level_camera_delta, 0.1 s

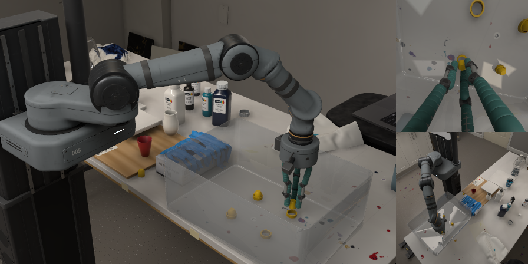R 266 849 1152, -1 100 0, -97 -1 -25, 20. Base. Camera 904, 0 48 88, 100 0 0

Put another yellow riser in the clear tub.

R501506500500500500491 B500500500
